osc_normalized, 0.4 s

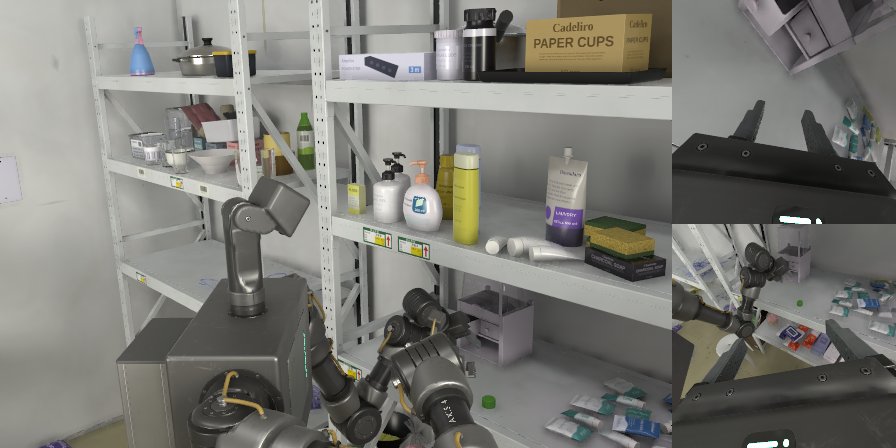R 378 27 298, 16 88 -44, 99 -13 11, 110. L 487 532 103, 56 43 -71, 83 -33 45, 52. Camera 304 -1074 867, -8 96 -26, 100 8 -4

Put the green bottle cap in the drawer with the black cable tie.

[0.000, 0.000, 0.000, 0.000, 0.000, 0.000, -1.00, 0.029, -0.290, -0.091, 0.204, 0.184, -0.369, 0.05]
